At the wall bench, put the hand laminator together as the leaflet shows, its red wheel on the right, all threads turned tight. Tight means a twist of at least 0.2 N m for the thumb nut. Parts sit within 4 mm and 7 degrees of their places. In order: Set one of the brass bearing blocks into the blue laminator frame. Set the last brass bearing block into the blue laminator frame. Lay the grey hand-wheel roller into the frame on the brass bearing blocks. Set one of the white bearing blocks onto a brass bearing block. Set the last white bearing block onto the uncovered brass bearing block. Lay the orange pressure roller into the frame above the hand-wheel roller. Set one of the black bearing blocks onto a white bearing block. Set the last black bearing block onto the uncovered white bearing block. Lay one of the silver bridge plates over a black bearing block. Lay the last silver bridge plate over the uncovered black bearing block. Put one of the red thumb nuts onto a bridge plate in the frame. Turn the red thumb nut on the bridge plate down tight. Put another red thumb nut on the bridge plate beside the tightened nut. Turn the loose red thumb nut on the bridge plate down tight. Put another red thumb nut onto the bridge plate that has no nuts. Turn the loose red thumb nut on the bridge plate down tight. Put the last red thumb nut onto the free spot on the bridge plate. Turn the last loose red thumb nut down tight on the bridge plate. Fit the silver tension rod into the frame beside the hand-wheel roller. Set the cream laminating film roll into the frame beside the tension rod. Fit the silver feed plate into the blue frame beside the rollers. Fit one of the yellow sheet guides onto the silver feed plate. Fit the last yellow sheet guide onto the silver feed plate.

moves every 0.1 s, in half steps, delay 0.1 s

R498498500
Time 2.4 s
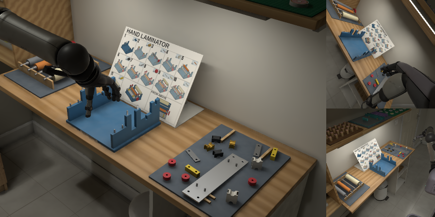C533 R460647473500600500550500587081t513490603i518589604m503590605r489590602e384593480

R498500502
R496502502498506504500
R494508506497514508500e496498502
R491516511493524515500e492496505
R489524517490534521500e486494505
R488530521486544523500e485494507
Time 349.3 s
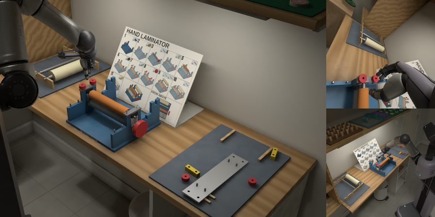C533 R433685589500600500492500600033t512516604i520562605m505561605r492533556e389594536

R636512463500528500500
R630516464500526498500
R608512468500522498500
R580510476500516498500
R547504486
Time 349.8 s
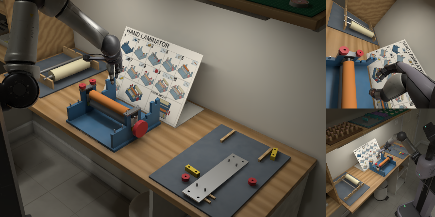C533 R458687582500600500509500600033t512516604i520562605m505561605r492533556e405596540

hold
hold
hold
R500498498
hold
B499499499
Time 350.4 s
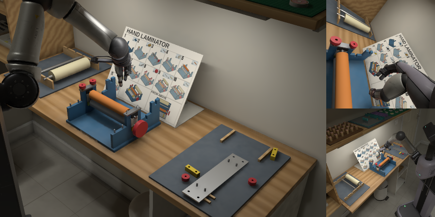C533 R465687580500600500513500599033t512516604i520562605m505561605r492533556e409597541

B492495490
B480488473
B466481454
B456476442
B452474438
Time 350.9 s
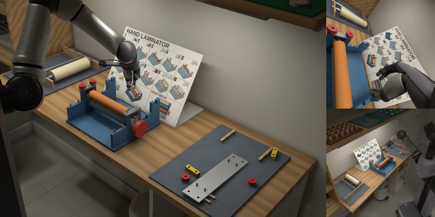C533 R477687569501600499520501598033t512517604i520562605m505561605r492533556e420597532

B455476443
B465481454
B479489472
hold
hold
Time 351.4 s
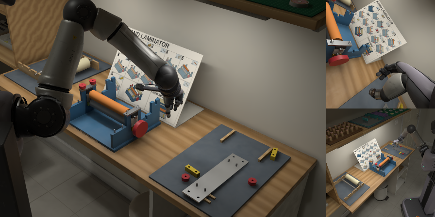C533 R510687529500600500537500593033t512516604i520562605m505561605r492533556e445597506

hold
hold
R504500494
hold
hold
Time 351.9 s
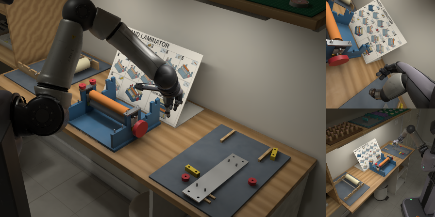C533 R509687530500600500537500593033t512516604i520562605m505561605r492533556e445597506

hold
hold
hold
hold
R515502489500504500500t501497500i500503500m500503500
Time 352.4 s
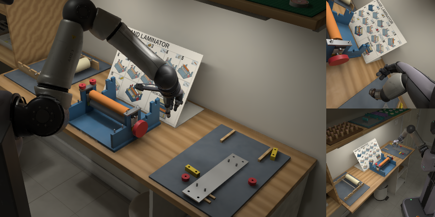C533 R509687530500600500537500593033t512516604i520562605m505561605r492533556e445597506

R536506477500508500500
R571514458500516500500
R600520442500522500500t500499500
R619524431500526500500
R628526424500528498500
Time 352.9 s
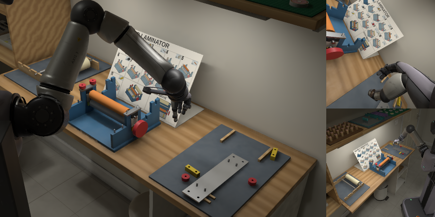C533 R518689525500600500543500590038t513514604i520565605m505564605r492533556e452600505

R630526422500530498500
R632526422500530498500e596558468
R632528422500530498500
R632528422500530498500
R632528422500530498500
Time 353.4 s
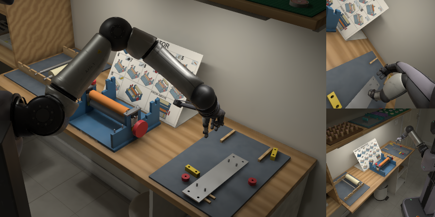C533 R544695511499600500560500580038t513514604i520565605m505564605r492533556e471610501

R630528422500530498500
R623536426500528498500
R609546435500524498500
R582560451500518498500
R556568468500514498500
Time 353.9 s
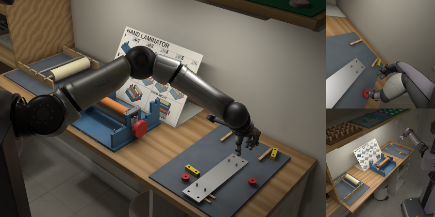C533 R569701496499600500574501568038t513514604i520565605m505564605r492533556e487627492

R531570482
R513562491
R504542496
hold
R498508500
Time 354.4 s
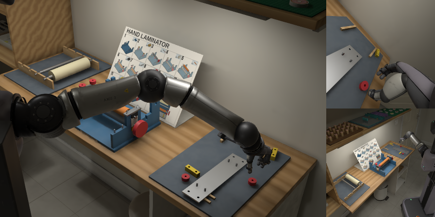C533 R576714491500600500578500563038t513514604i520565605m505564605r492533556e493639486

hold
hold
hold
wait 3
R494498504
hold
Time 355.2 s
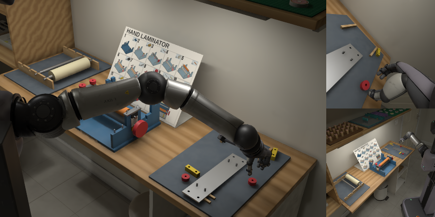C533 R576715491500600500578500563038t513514604i520565605m505564605r492533556e493640485

hold
hold
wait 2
R496514500
R496532500e509516481
R496548498
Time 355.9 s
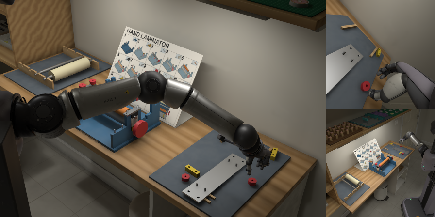C533 R576716492500600500578500563038t513514604i520565605m505564605r492533556e493640485

R496554500
R498552498
R496546500
R498530500
hold
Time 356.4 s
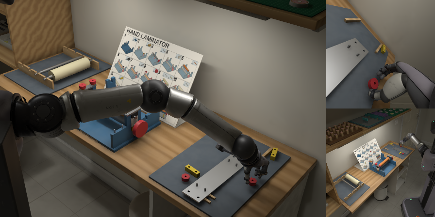C533 R576726492500600500578500563038t513514604i520565605m505564605r492533556e495645481

R498504498502500500500
hold
R496498500
hold
Rt500505500i500496500m500496500
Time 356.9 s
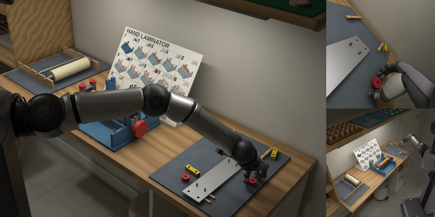C533 R576728492500600501578500563038t513514604i520565605m505564605r492533556e495647480

Ri500495500m500495500
Rt500505500i500495500
Rt500504500i500495500m500495500
Rt500504500i500495500m500495500
Rt500504500i500495500
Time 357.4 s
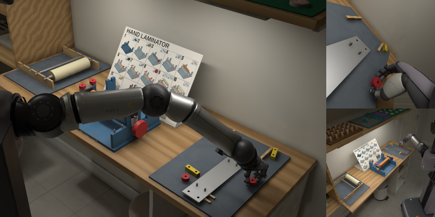C533 R576728492500600501578500563026t513519604i520558605m505558605r492533556e495647480

Rt500502500i500499500m500499500
Rt501514496i499493498m500494497r500500499
Rt503527489i498487495m500488494r500500497
Rt503531486i498484494m499485493
Rt503527488i498486495m499486494
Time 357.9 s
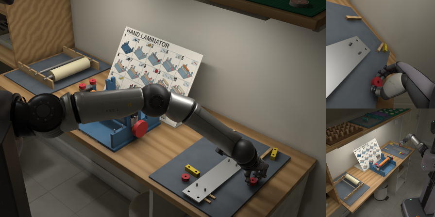C533 R576728492500600501578500563019t513523604i520555605m506556604r492534554e495647480

Rt502521493i498489497m499488496r500500498
Rt501516495i498491497m500490497r500500498
Rt500514496i499492498m501491497r500500498
Rt500512497i499493498m501493498r500500498
Rt500511497i499494498r500500498
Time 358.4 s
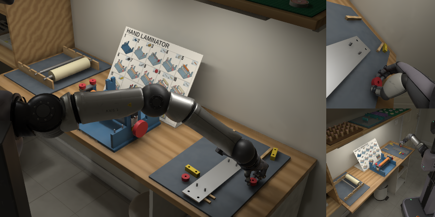C533 R576728492500600501578500563020t513523604i520555605m505555605r492534551e495647480

Rt500510497i499495499m500495498r500500498
R496494500t501510498i499496499r500501498
R496476500
R492454505500496500500t501511497i499495499m500494498
R469434520500480500500t501512497r500501499
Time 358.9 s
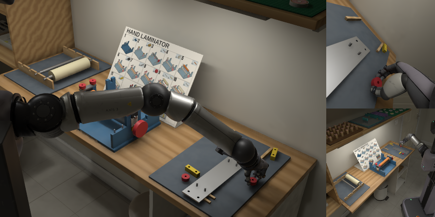C533 R576727492500600501578500563021t513522604i520555605m505556605r492534548e495646481

R443422539500462500500
R412426559500442500500i500494498e469416543
R393434570500428500500e465418539
R382446579500418500500t501514496i499493498m499493497r499501499e463426535
R378452582500414500500t501515495m499492497e460434533
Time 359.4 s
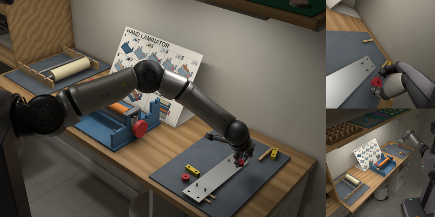C533 R563714501500600500555500583020t513522604i520554605m506556605r492535547e490633488

R376454584500412500500t501517495i498493498e460442533
R374456586500412500500i499492498m500491497e458446533
R374456586498412502500t502517495e457452535
R372456586498412502500
R374456586498412502500
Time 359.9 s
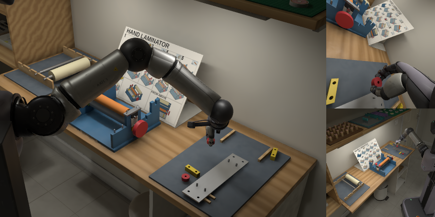C533 R540705517501600500501500600020t513523604i520554605m505556605r491536547e482621495

R374456584500412502500t501516496
R374456584500410502500t501515496i499493498m500492497
R374456584500412502500t501514496e447472538
R374458584498412500500t501513496i499494498m500493497e445476538
R374456584500412500500t501511497i499495499m499494498
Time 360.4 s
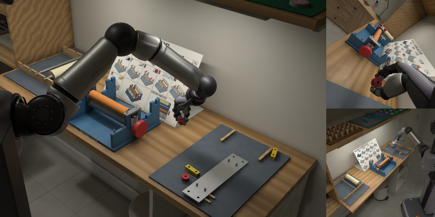C533 R516696534500600500445500583020t513522604i521554605m506555605r491536547e472613503

R374456584500412500500
R376456584500414502500t501510498i499496499m499495499
R376456584500414502500t500508498i499497499m500496499
R380460582500416502500
R395484568500428500500
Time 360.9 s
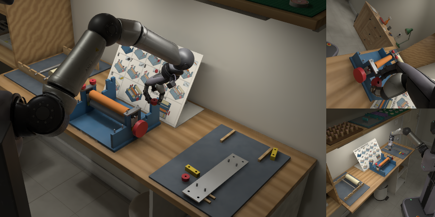C533 R493688550500600500408500539021t513522604i520555605m505556605r491536547e460610511

R418510553500444500500i499496499
R448536532500466500500t501511498i499495499m500494498e490526527
R475548516t501513496i499494498m500493497
R490538503t501512497m500494497
R496522498500498500500t501509498i499496499m500495498
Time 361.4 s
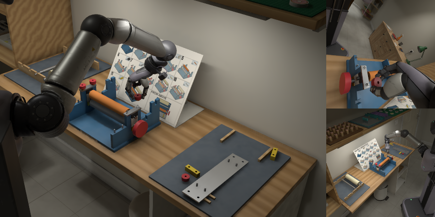C533 R480692559500600500400500509020t513522604i520555605m505555605r491536547e454613518

hold
Rt501511497i499495499m500494498
hold
hold
hold
hold
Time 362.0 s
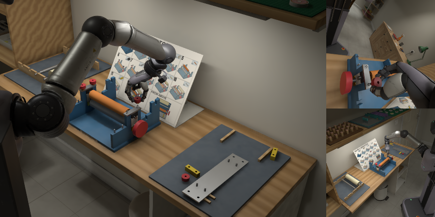C533 R480694559500600500400500509020t513522604i520555605m505555605r491536547e454615519

hold
R500498496
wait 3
Rt500510497m500495498
hold
hold
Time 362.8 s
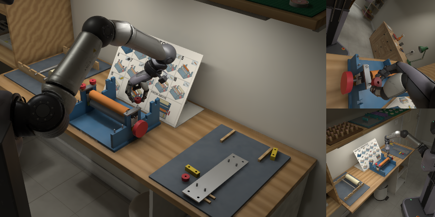C533 R480694559500600500400500509021t513522604i520555605m505555605r491536547e454615519

R498502498t500512497m500494498
R498506496t501513497i499494498m500493498
R498510496
R498510496
R498510498
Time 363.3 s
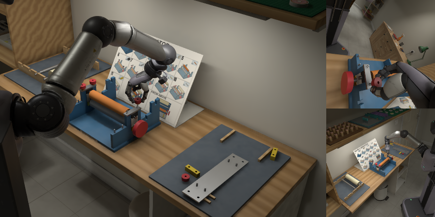C533 R480695559500600500400500509020t512522604i520554605m505555605r491536547e454615519

R498510498t501512497
R498510498i500495499m500494498
R498510498
R498510498
R498508500t501511498
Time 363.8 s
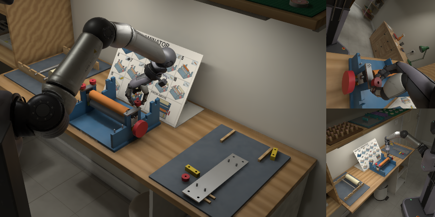C533 R480697558500600500400500509020t512522604i520554605m506556605r491536547e455616519

Rt501510498i499496499
R498502500t501509498m499495498
Rt501510498
Rt501511497m499494498
hold
hold
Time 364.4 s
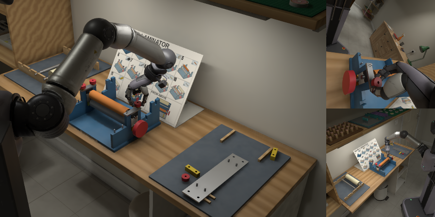C533 R480698558500600500400500509021t513522604i520554605m505555605r491536547e455617520

R500500502500514500500t502517495i499492498m500492497
R500500502500530500500t502519494i498491497m500490496
R500500502500554500500t502520494
R498500502500576500500i498490497m500489496
R500500502502598498500t502521493e482452473
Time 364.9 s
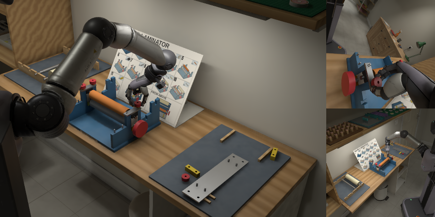C533 R480698558500600500402500520020t513523604i520554605m505555605r491536547e455615519

R498500502502616498500
R500498502500626498500t501520494
R500498502500630500500t500519494i499491497m499491496
R500500500500632500500t500518495i499492498m499492497e444452474
R500500500500632500500t500517495i499493498
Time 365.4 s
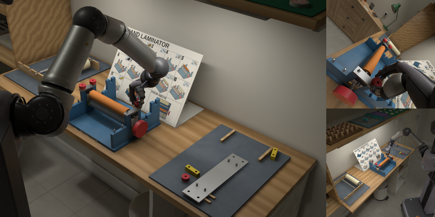C533 R480698559500600500434500575020t514522604i520554605m506555605r491536547e449606514

R500500500500632500500t500516495
R500500500500632500500t501515496i499494499m500493498
R500500498500632500500
R500500498500632498500t501515496i499495499m500494498
R500500498500632498500t501514496
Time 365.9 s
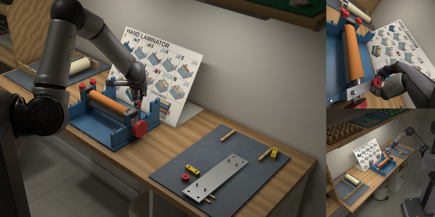C533 R480698559500600500524500597020t513521605i520553605m505555605r491536547e434599511

R500500498500624498500t501512497i499496498m500495498
R500500496500592500500t501511498i499497499
R498500496500554500500t501510498m500496499
Rt501512497i499496499m500494498
Rt502513497i499495499
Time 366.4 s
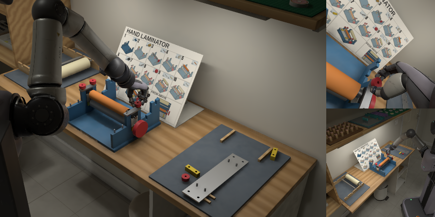C533 R480698559500600500583500556021t512522605i520554605m505555605r491536547e424599512

hold
hold
R500500498500488500500t501509498i499496499m500495498
R500500498500472500500t500503499i500498499m500498499
R500500498500434500500t500499500i500501500m500501500e514502503
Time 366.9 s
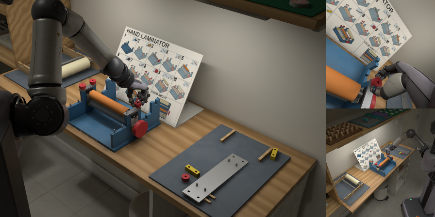C533 R480698559500600500584500554020t513522605i520555606m505556605r491536547e423599512

R500500498500398500500t499498500i500502500m500502500
R498500498500370500500t499497500i500503500m500504500e568500499
R498500498500358500500t499497500i500504500m500504500
R498498498500354502500
R498498498500352502500
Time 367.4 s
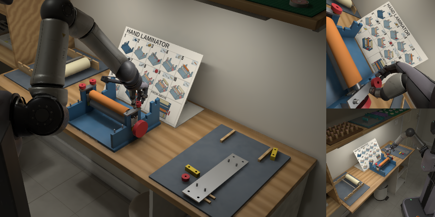C533 R480698559500600500536500593028t513518605i520558606m505559605r491536547e432599512

R498498496500352502500
R498500494500352500500
R500500494498354500500
R500500494498354500500t500501500i500501500r500499502
R500498496498354500500r500499504
